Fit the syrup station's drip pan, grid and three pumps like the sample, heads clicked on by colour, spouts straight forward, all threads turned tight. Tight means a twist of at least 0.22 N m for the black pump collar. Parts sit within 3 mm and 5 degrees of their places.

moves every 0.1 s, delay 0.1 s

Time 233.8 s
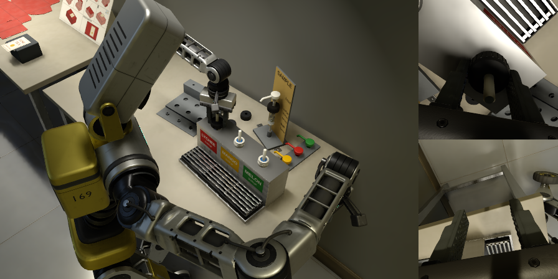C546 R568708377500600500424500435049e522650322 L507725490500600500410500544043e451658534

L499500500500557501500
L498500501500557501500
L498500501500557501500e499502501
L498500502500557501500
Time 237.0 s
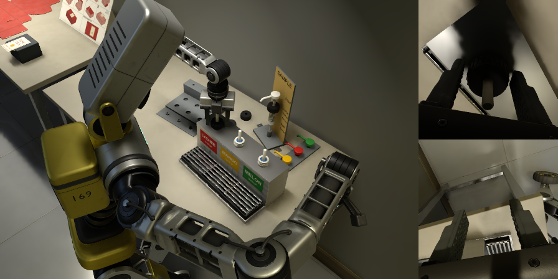C546 R568707377500600500424500435049e522650322 L506726490500600500600500499054e451662535

L500500500500445500500
L500500501500444500500e502496498
L500500500500444500500
L500500500500444500500
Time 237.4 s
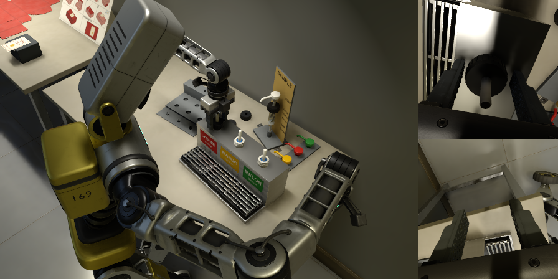C546 R568707377500600500424500435049e522650322 L506726490500600500569500572054e451661534

L500500500500444500500
L500500500500444500500e501497499
L500500500500444500500
L500500500500444500500e499495500
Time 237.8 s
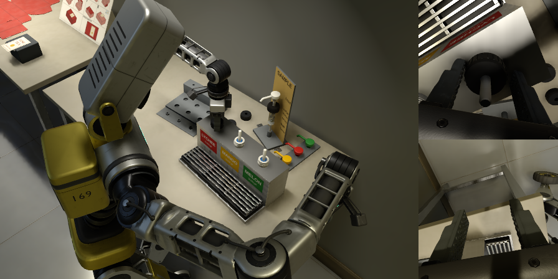C546 R568707377500600500424500435049e522650322 L506726490500600501495499600054e451660534

L499500500500444500500
L500500500500444500500
L500500500500444500500e501498499
L500500500500444500500
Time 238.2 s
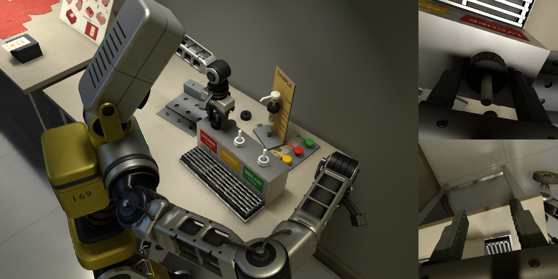C546 R568707377500600500424500435049e522650322 L506726490500600500423499564054e451659534

L500499500500445500500
L500500500500445500500e499497500
L500500500500444499500
L500500499500448499500e501495498
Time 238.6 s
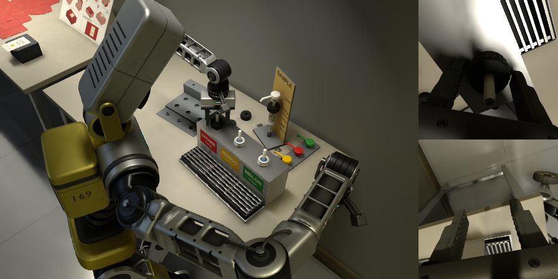C546 R568707377500600500424500435049e522650322 L506726490499600500401499489054e451658534

L500500500500467500500
L500500500500487500500
hold
hold
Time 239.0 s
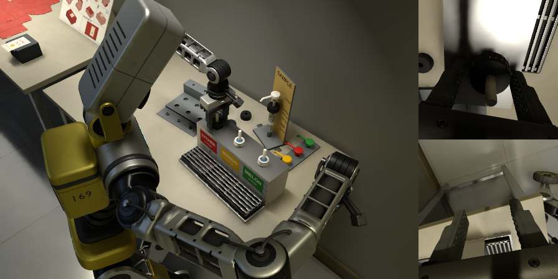C546 R568707377500600500424500435049e522650322 L506726490500600500418500442054e451656533

L500500500500522500485
L500500500500544500500
L501500501500553500500e501503500
L501500501500553500500
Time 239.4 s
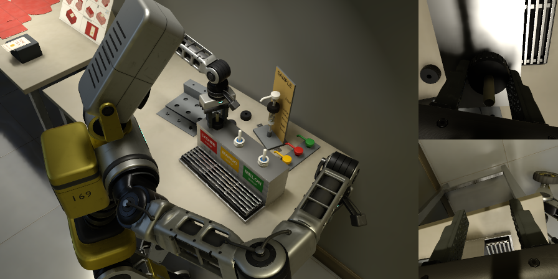C546 R568707377500600500424500435049e522650322 L506726489500600500405500469044e451658534

L500500501500553500493
L500500501500553500504e500501500
L500500501500554500500
L499500501500554500500
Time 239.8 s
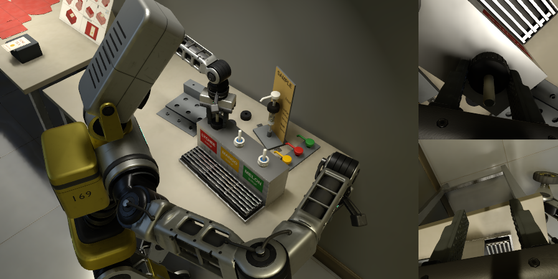C546 R568708377500600500424500435049e522650322 L507726489500600500411500545044e451659534

L499500501500553500500
L499500501500553500500e500501500
L499500502500553500500
L499500502500554500500
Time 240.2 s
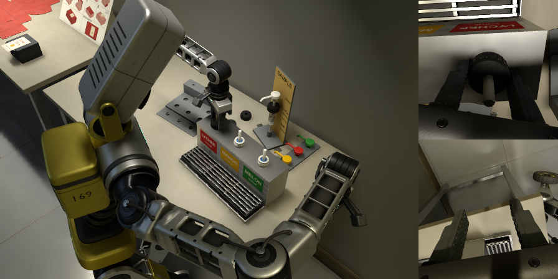C546 R568707377500600500424500435049e522650322 L507726489500600500468500595044e451660534

L499500502500554500500e498501501
L499500502500553500500
L499500503500553500500
L499500503500553500500e498501501
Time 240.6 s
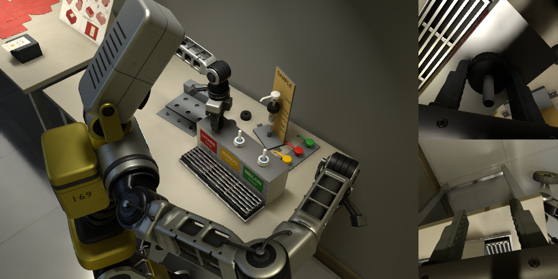C546 R568708377500600500424500435049e522650322 L507726489500600500544500590044e451660534

L499500503501553500500
L499500504501553500500
L499500504501553500500
L500500504501550500500e500501500
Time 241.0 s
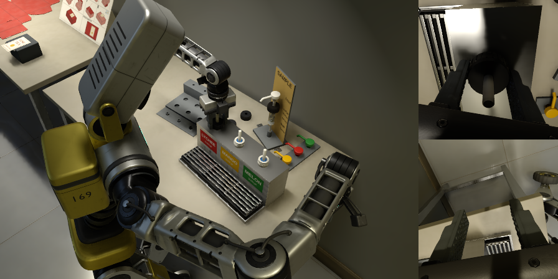C546 R568707377500600500424500435049e522650322 L507726489500600499594500533044e451662534

L500500504501532500500e498498501
Le498498501
hold
hold
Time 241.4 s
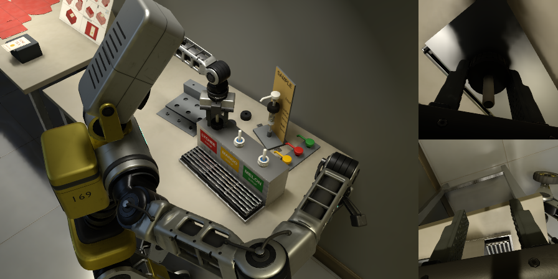C546 R568708377500600500424500435049e522650322 L506726489500600499599500485044e451662534

L500500504501521500500
L500500504501540500500
L501500504501531500500
L501500504
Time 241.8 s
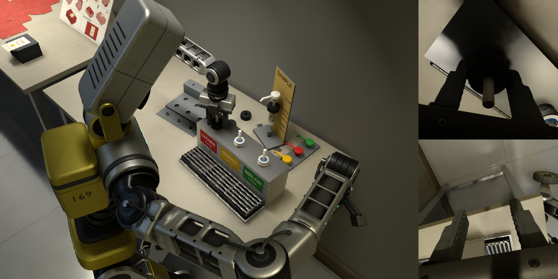C546 R568707377500600500424500435049e522650322 L506726489500600499591500458044e451663535

L501500504501502499500
hold
hold
L501500503501521500500e500498500
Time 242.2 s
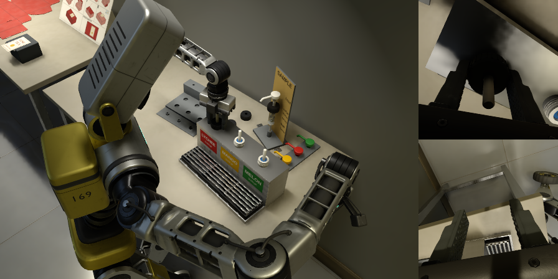C546 R568707377500600500424500435049e522650322 L506726489500600499586500449044e451663535

L501500503501540500500
L500500502500532500500
hold
L498500500500504500500
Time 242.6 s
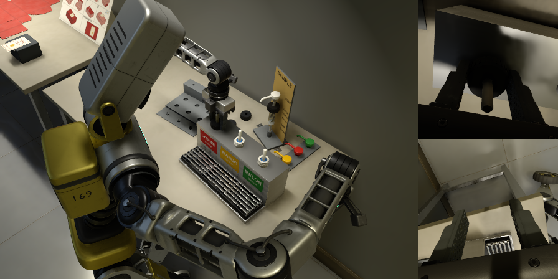C546 R568708377500600500424500435049e522650322 L507726490500600500563500422044e451663535

hold
L497500500500505500500
L497500500500520500500
L497500500500537501500e498498501
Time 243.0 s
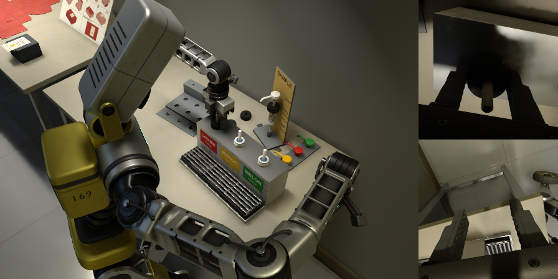C546 R568708377500600500424500435049e522650322 L507726490501600500560499420044e451663535

L498500501500545501500
L498500501500543500500
L498500502500528500500
hold
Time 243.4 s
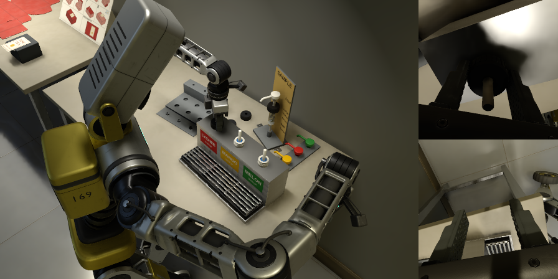C546 R568708377500600500424500435049e522650322 L507726489500600500509500400044e451663535

hold
hold
L500501502500501500510
hold
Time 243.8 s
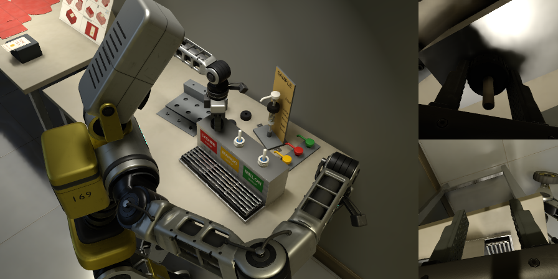C546 R568707377500600500424500435049e522650322 L507726489500600499500499400044e451663535

hold
L499500500500501500500
L499494500
L500484500
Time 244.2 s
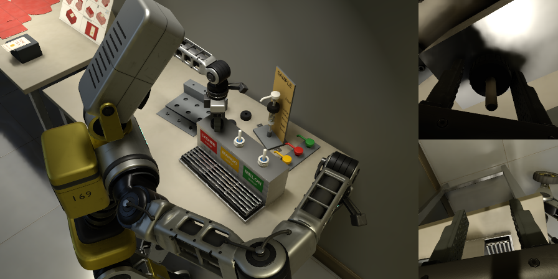C546 R568707377500600500424500435049e522650322 L506726490500600500499500400054e450664535

L501474501500499500509
L501467502e497484499
L502469506500497500500e496484499
L504477510500495500500
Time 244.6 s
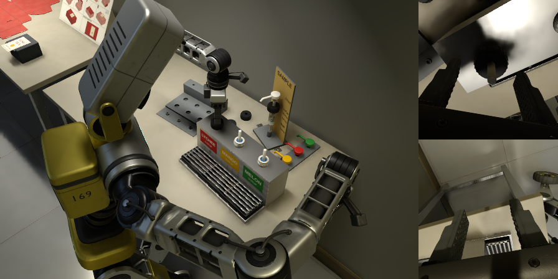C546 R568707377500600500424500435049e522650322 L507715490501600500500500400063e449659535

L506488515500492500500
L509496522500488500500
L511508528500485500500
L513522533500483500500
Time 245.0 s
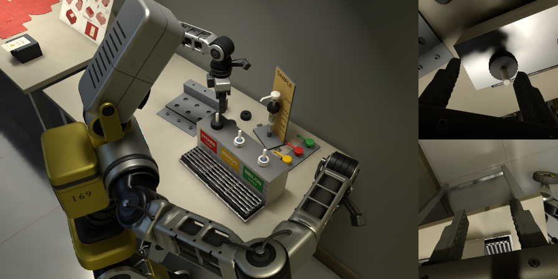C546 R568707377500600500424500435049e522650322 L510710498501600499514499401063e448657535

L513534533500483500500
L512541531500484500500
L511544529501484500500e505516500
L511545527501485500500e506515499
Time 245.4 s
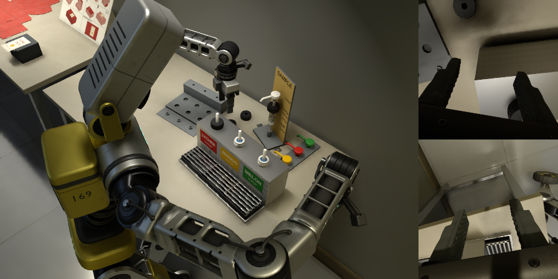C546 R568707377500600500424500435049e522650322 L515725512500600499538499407063e447663536

L511546525500487500500e507516498
L510546524500488499500
L508542522501489499500
L507535518501490500500
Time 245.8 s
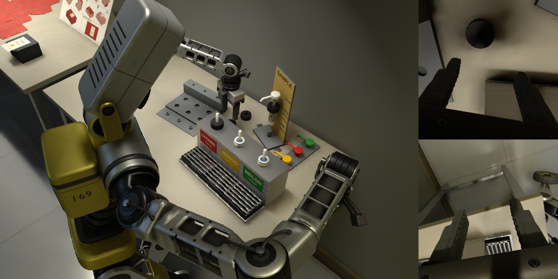C546 R568707377500600500424500435049e522650322 L519745522500600500555500417063e450670535

L506526513500493500500
L504517509500495499500
L502509505
hold
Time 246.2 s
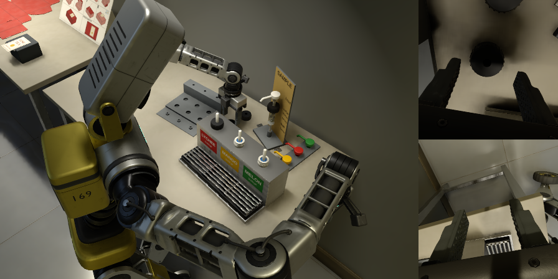C546 R568707377500600500424500435049e522650322 L521755527500600500563499422063e453676534

L500500500500500500500
hold
hold
L500506500
L500513499
